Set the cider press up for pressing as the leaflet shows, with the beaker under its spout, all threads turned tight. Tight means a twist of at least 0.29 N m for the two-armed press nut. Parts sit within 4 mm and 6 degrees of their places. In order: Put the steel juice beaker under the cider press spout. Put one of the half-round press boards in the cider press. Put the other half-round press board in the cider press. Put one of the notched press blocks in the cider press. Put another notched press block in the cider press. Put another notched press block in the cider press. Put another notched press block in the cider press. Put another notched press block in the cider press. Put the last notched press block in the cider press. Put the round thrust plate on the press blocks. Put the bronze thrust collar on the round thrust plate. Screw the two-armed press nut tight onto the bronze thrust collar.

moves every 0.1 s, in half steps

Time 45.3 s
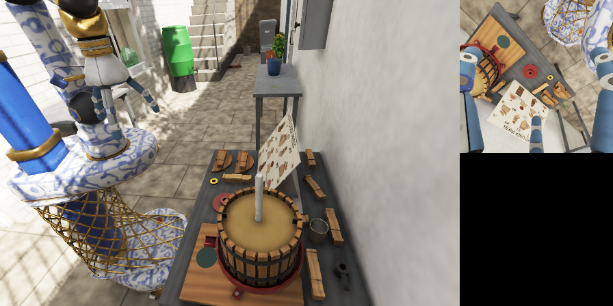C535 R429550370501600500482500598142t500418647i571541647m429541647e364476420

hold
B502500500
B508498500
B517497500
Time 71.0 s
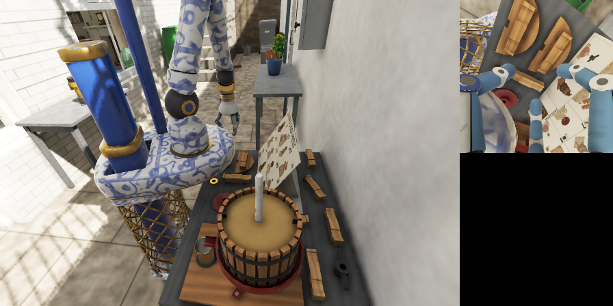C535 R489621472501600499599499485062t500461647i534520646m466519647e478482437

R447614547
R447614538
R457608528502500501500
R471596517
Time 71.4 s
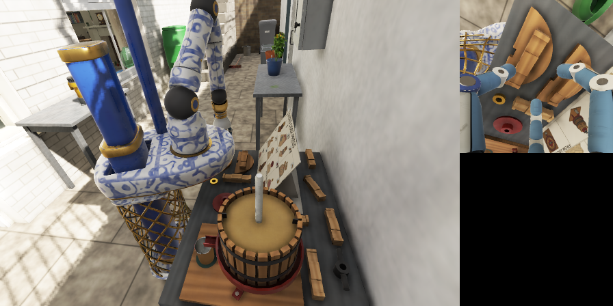C535 R479645479500600499599500485062t500461647i534519646m466519647e476498469

R483578507
R492556503
R497530501
hold
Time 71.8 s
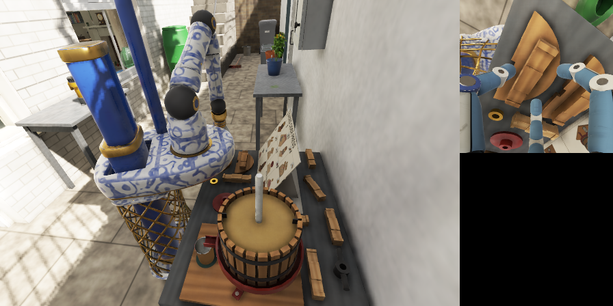C535 R478655480501600500599499485062t500461647i534519646m466519647e472510482

hold
hold
R504512500
R510526503
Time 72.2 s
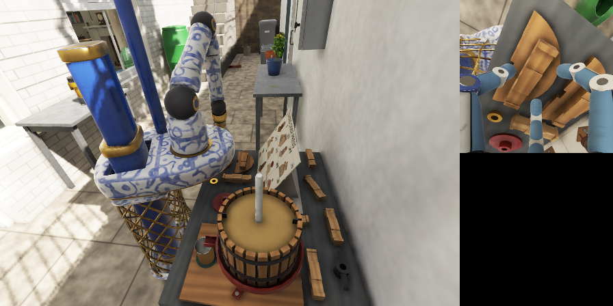C535 R478657480501600500599499485062t500461647i534519646m466519647e472511482

R510532503502500501500
R506532501
R502530501
R499528502500500500500
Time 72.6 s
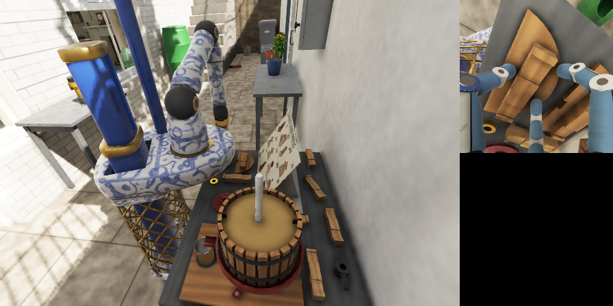C535 R479664481500600500599500485062t500461647i534519646m466519647e473519487

R500516500
hold
R500500500
Rt500506500i495497500m505498500
Rt500511500i491495500m510495500
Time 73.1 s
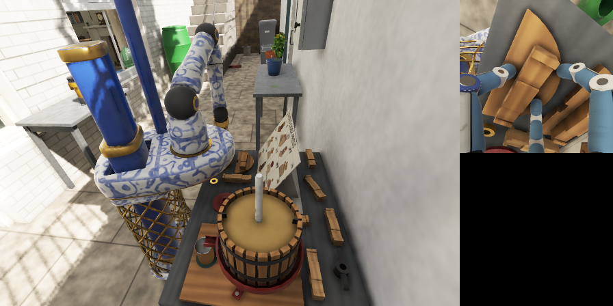C535 R479665481500600500599500485061t500462647i533519646m466519647e473521488

Rt500512500i490494500m510494500
Rt500509500i490494500m510494500
Rt500498500i490494500m510494500
Rt500499499
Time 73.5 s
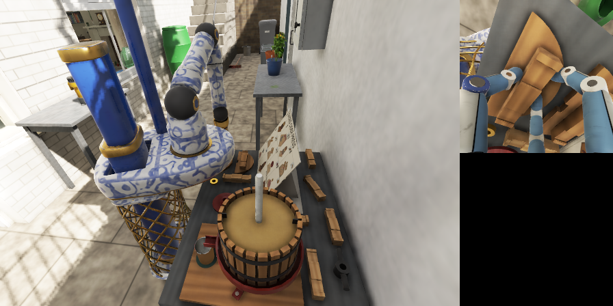C535 R479665481500600500599500485039t500470647i523514647m477513647e473521488

Rt500513495i489493494m511493494
Rt500526489i480487487m519488487
Rt500533484i474483480m525484480
Ri480482484m520482484
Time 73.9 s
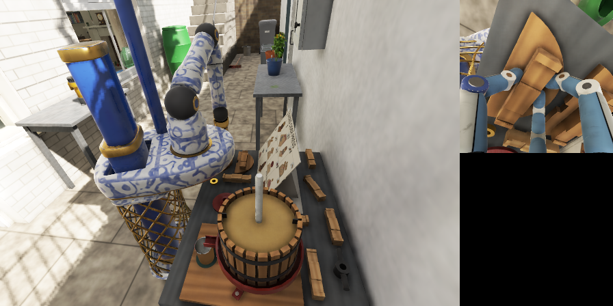C535 R479665481500600500599500485024t500472646i510512642m490512642e473521488

Rt500532484i487480488m514481488
Rt500529486i493480491m509480491
Ri493479491m508479491
hold
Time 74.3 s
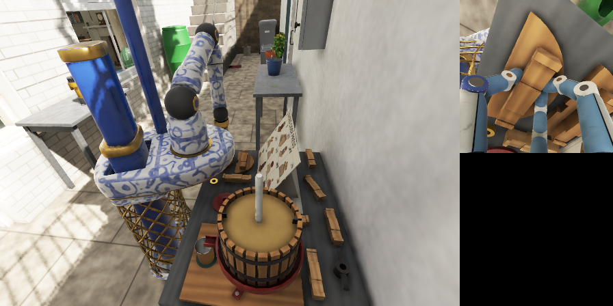C535 R479665481500600500599500485021t500472646i507512641m493512641e473521488

Rt500530485i494479491m506478491
R501490498t500530486i485483486m515483486
R504472496
R514448489500498500500
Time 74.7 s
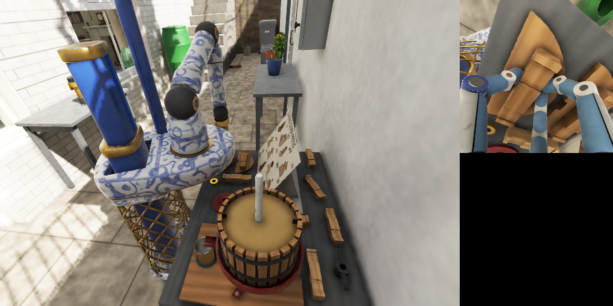C535 R480663480500600501599500485021t500472646i506512641m494512641e474518486

R527430478500494500500
R545416464498486499500
R562408453498478499500
R571406444498472499500
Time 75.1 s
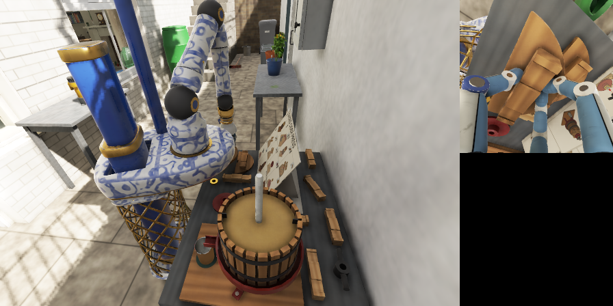C535 R489646474501600500600499494021t500472646i506512641m494512641e482501469

R576408437498468499500
R579410432496468498500
R578412429496466498500e512448343
R574414428496464498500e479458364
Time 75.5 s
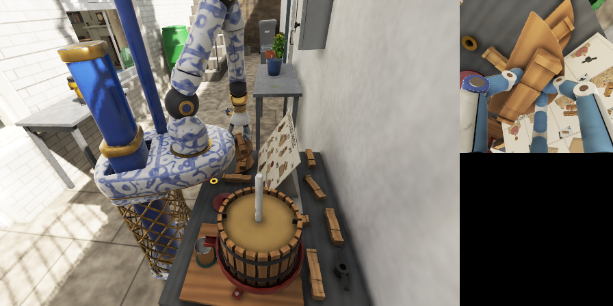C535 R505626459502600500598498518021t500473646i506512641m494512641e491486434

R569416425496464500500
R566416417496462500500
R561416414496460500500
R552418410496460500500
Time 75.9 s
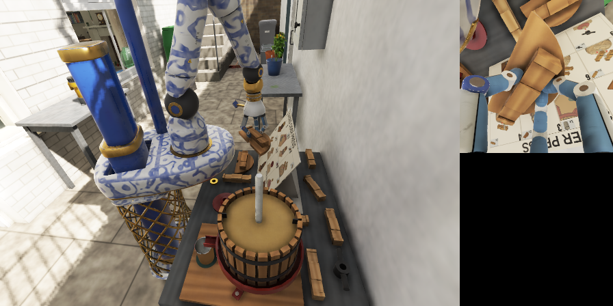C535 R519608442503600498589498545021t500473646i506512641m494512641e478479415

R541422404495458502500
R530424396496458503500i487482487
R519430391497458501500
R505438384496460500500
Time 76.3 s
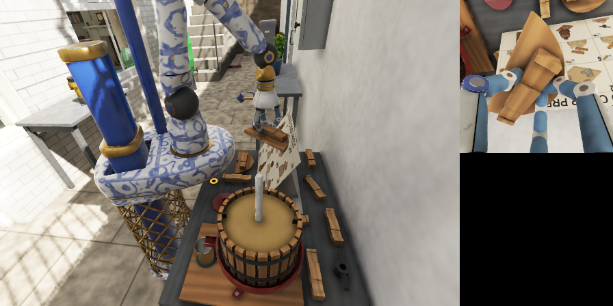C535 R526592420504600498571499570021t500473646i506512641m494512641e462476417

R492448377496460500500
R478460375496462500500
R467474374496464500500
R460486375496464500500
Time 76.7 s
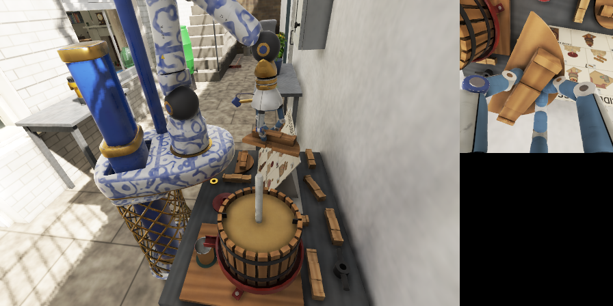C535 R522583394505600497549500587021t500473646i506512641m494512641e454475420

R454498372495466502500
R451510375495468502500
R450524377496470500500
R454536387496474500500
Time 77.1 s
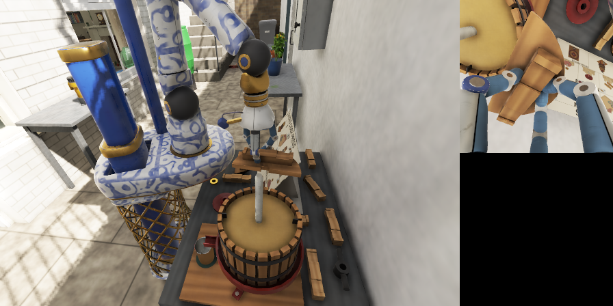C535 R512585367506600497526502596021t500473646i506512641m494512641e457475414

R459546403495478502500
R470550427495484502500
R482548455i487481488m514481486
R491536478
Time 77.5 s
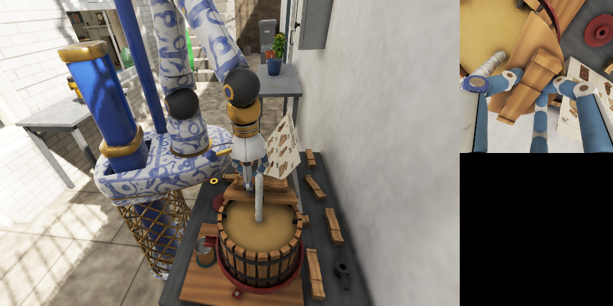C535 R505595351506600495515504599021t500472646i506512641m494512641e463477402

hold
R498504499
hold
hold
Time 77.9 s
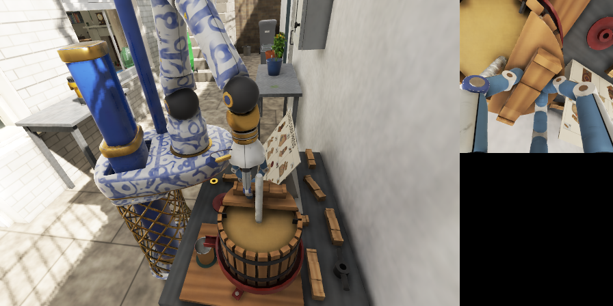C535 R505597350506600495515504599021t500472646i506512641m494512641e464477400

R499500497
R499500493501500498500
R499502488e496502487
R499502488
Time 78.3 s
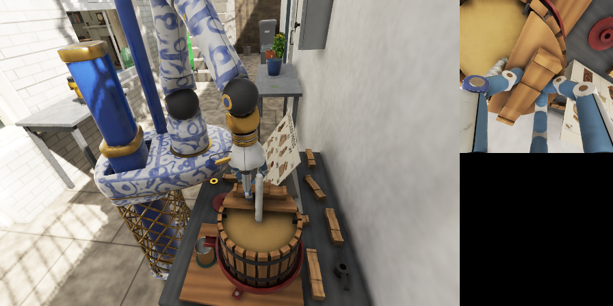C535 R504598349507600495515504599021t500472646i506512641m494512641e464478399

R499502488498498499500
R501504494
R499508497
R500510500i488480488
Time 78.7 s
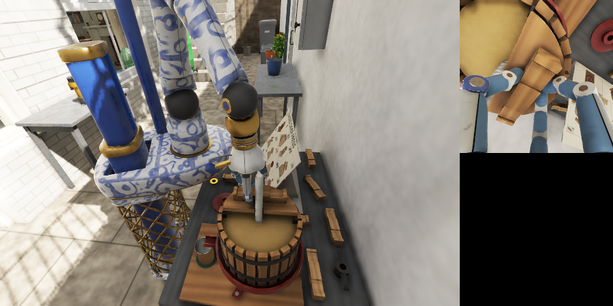C535 R504599348507600495514504599020t500472646i506512641m494512641e464478397

R500510500
R500510500
R500510500
R499510502
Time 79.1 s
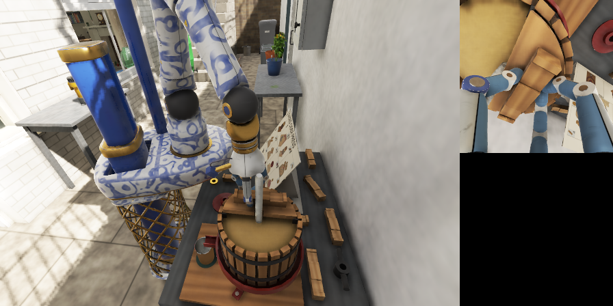C535 R504602347507600494514505599020t500472646i506512641m494512641e465479395

R500510500
R500510500501500498500
R500510500
R500510500
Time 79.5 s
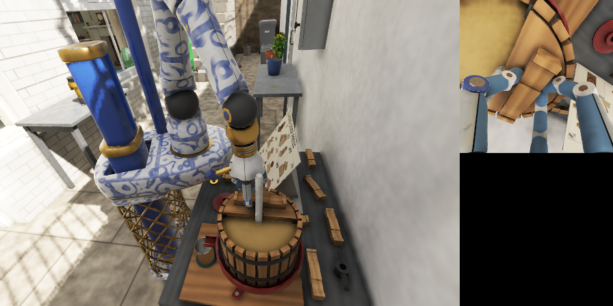C535 R504604348507600495514504599020t500472646i506512641m494512641e466479393

R501510498
R501510498
R500510500
R500498500t500530485i489480488m513481487
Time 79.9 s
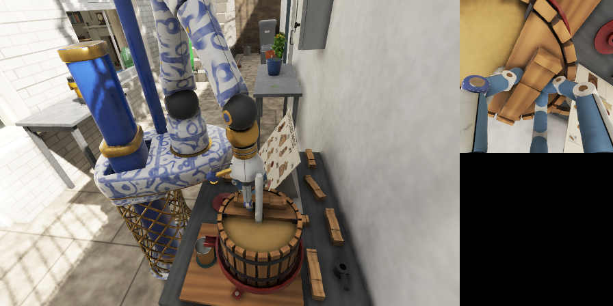C535 R504605347507600494514505599020t500472646i506512641m494512641e467480392

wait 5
R500500500t500516494i493492495m508492494
Rt500501500i499500500m501500500
Rt500499500i501500500m499500500
Rt500498500i501500500m498500500
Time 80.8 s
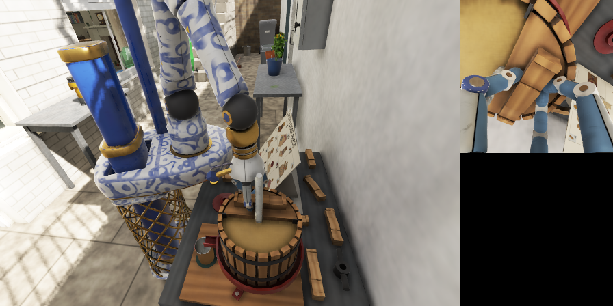C535 R504605347507600495514504599024t500470647i507513641m493513641e467480392

Rt500498500i502500500m498500500
Rt500498500i502501500m498501500
Rt500497500i503501500m498501500
Rm498501500
Rt500498499
hold
Rt500495500i511503503m488503503
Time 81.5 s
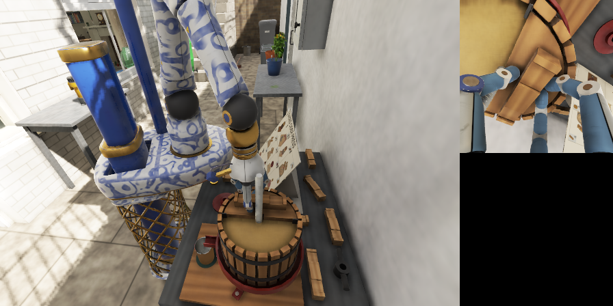C535 R504605347507600495514504599030t500466646i510515641m490515641e467480392

R500496500t500494500i517504504m483504504
R500490500t500496501i518504504m482504504
R500480500t500500501i513503503m487503503
R500468500i508501502m492501502
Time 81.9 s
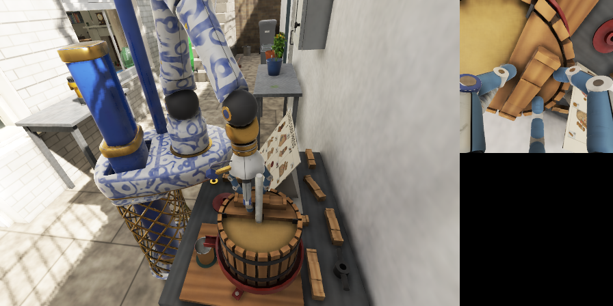C535 R504602347507600495514504599054t500462647i528518646m472518646e466479394

R499456502t500501500
R502450514502504501500
R504448536502508501500
R512454562502516501500t500498500i503501500m497501500
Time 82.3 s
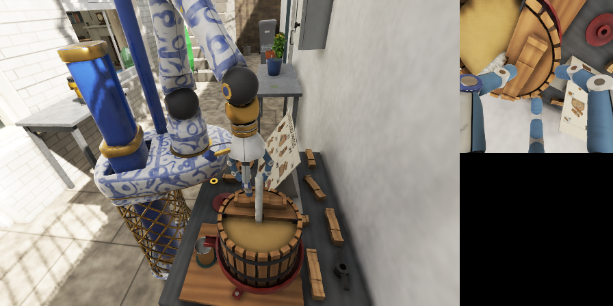C535 R505591353507600495519504598057t500463647i531518647m469518647e462477403

R521464589502524501500
R532480606502530501500
R538496615504532500500
R541512615504536500500
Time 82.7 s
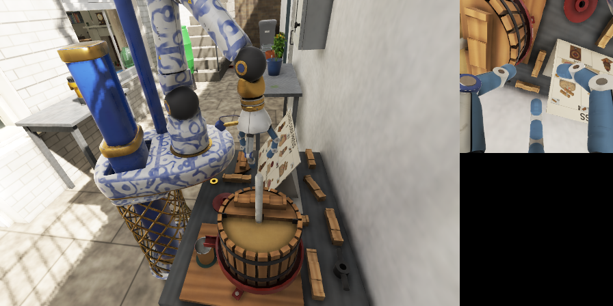C535 R512588376506600495540502592062t500461647i534519647m466519647e456475416

R544526614504538500500
R542536613504540500500
R538544613505542498500
R532552610505544498500
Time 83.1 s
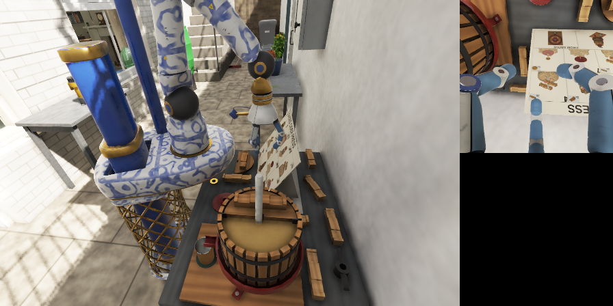C535 R521596400504600495565501576062t500461647i534519647m466519647e460476416

R528558610505544498500
R521562611505544498500
R512564611505546498500
R503566611505546498500
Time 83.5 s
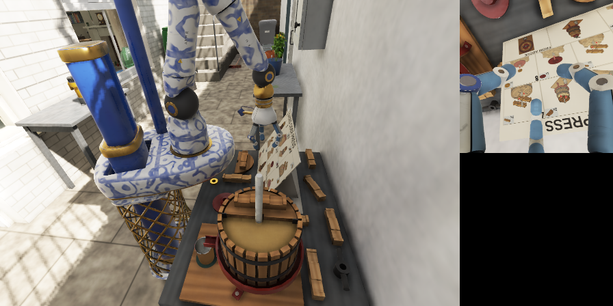C535 R524609423502600497587500550062t500461647i534519647m466519647e475478410

R496568610505546498500
R487570610505544498500
R479572608505542498500
R475574604507540499500
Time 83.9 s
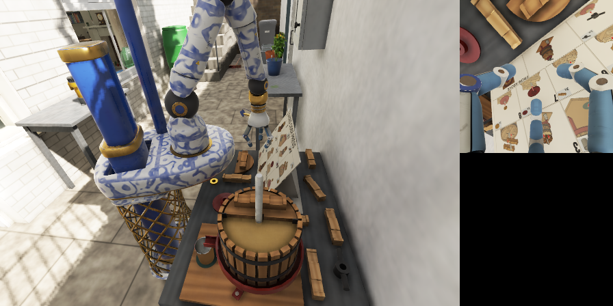C535 R521624446502600498598499520062t500461647i534519647m466519647e493486421

R468574600504538500500
R463576596504536502500
R461578592504534502500
R462578580504530500500
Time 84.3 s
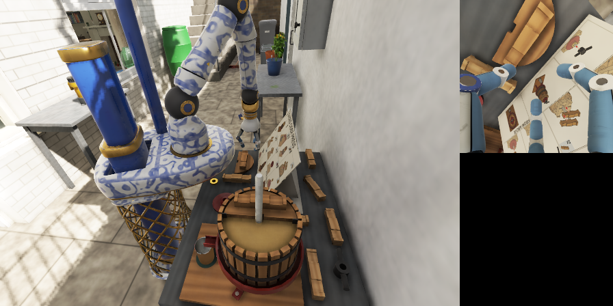C535 R513641466500600499600500493062t500461647i534519647m466519647e501497446

R466576563503524499500
R476566544503516499500
R486554524
R493536510500502500500
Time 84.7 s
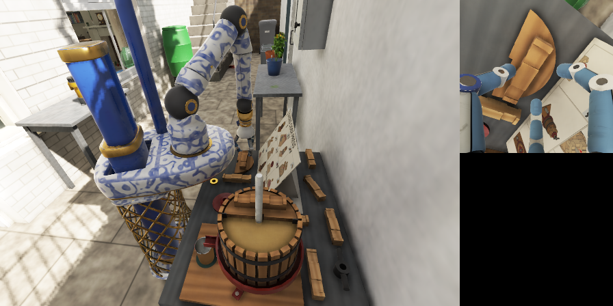C535 R508654474500600500599500484062t500461647i534519647m466519647e500509464

R499516502
hold
hold
hold
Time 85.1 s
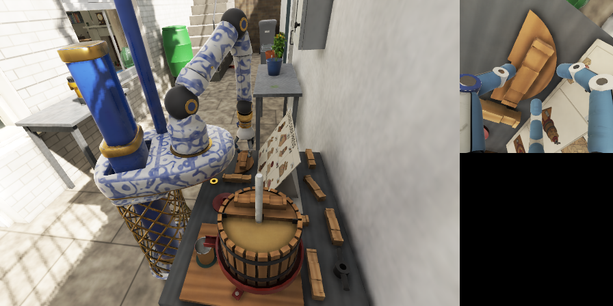C535 R509655474500600500599500483062t500461647i534519647m466519647e501511466

R500520500502500501500
R501540503
R502546501502500501500
R500540500
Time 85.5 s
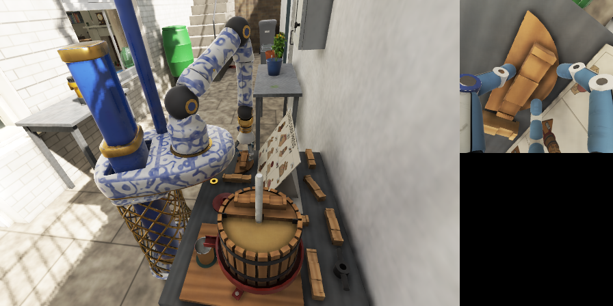C535 R509663474500600501599500483062t500461647i534519647m466519647e503517469

R501526498
hold
hold
Rt500503500i497499500m503499500
Rt500509500i492496500m508496500
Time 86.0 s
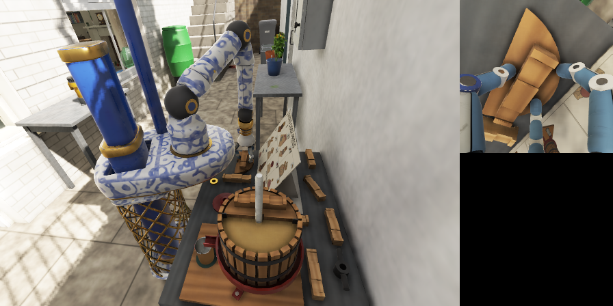C535 R509665474500600501599500483061t500461647i534519647m466519647e504520471

Rt500512500i489494500m511495500
Rt500512500i489494500m511494500
Rt500498500i489494500m510494500
R500500500t500495499i490494500m510494500
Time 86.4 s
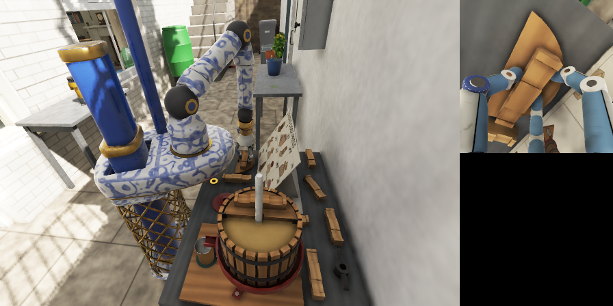C535 R509665474500600501599500483039t500470648i523514647m477513647e504520471

Rt500513495i489492494m511493495
Rt500526490i478487485m521488486
Rt500533485i473484478m527484478
Rt500530486i478483482m522483482
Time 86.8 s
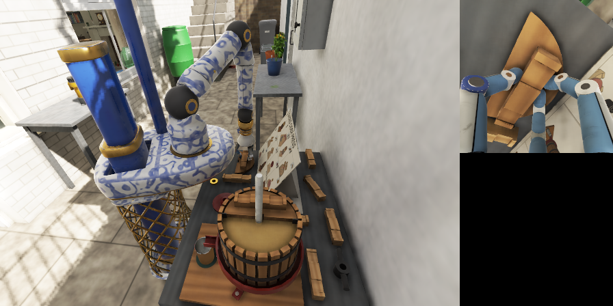C535 R509665474500600501599500483022t500472646i508512641m492512641e504520471

Rt500531485i487481488m514482488
Ri490481491m511481490
hold
hold
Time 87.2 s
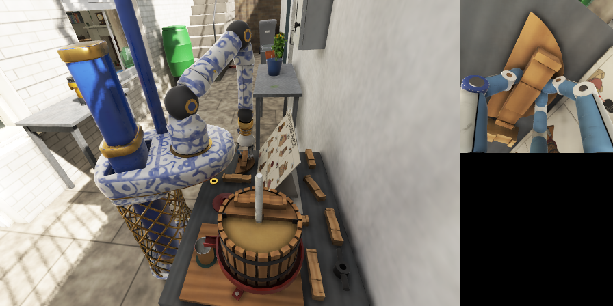C535 R509665474500600501599500483020t500472646i506512641m494512641e504520471

R506482496i491480490m510480489
R513460491
R525438481t500531484i492479490m509479489
R536422469
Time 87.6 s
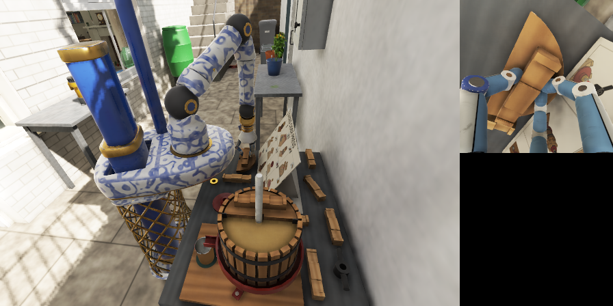C535 R512658472500600501599500483020t500472646i506511641m493511641e505513464

R543410454500506500500t500532484i494479491m508479490
R547404441500512500500
R546402431499516502500
R543404423499520502500t500532483i495479492m506479490
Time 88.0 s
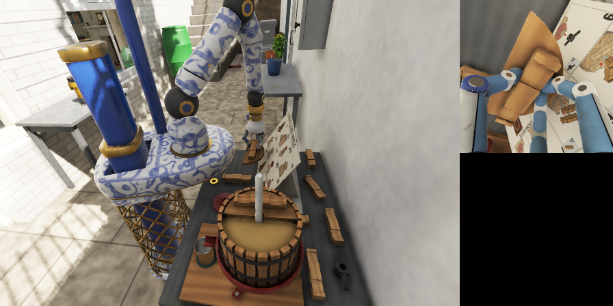C535 R521637461500600502597500476020t500472646i506511641m493511642e504497440

R538406419499522502500
R536408415499524502500t500533483i497479493m505478491
R531412411499524502500e440456414
R528416409499526502500e434462431
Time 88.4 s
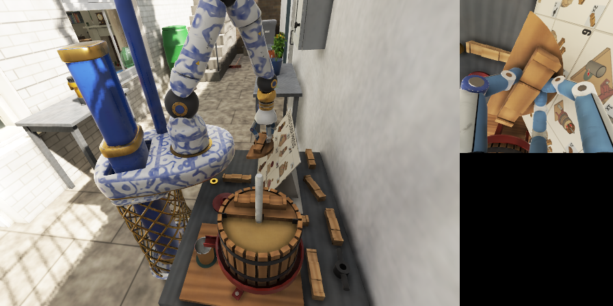C535 R529618443500600502592501460020t500472646i506511641m493511642e493485419

R525418405499526502500t500533482i498478493m504478491e429468453
R523418404501528503500e431474472
R520420403501528503500i500478493m503477491
R517422399499530502500
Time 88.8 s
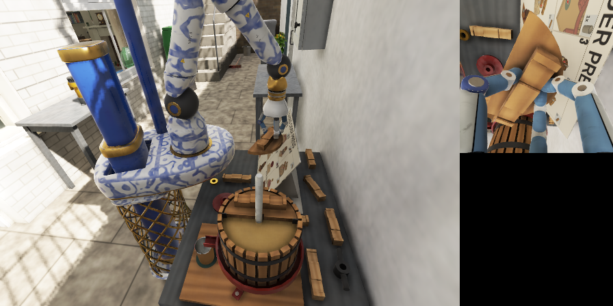C535 R534600422499600503582503443020t500471646i506511642m493511642e477479411

R513426397498530504500i501477494m502477492
R511428394498532504500
R510430391498532504500
R506432389499532502500
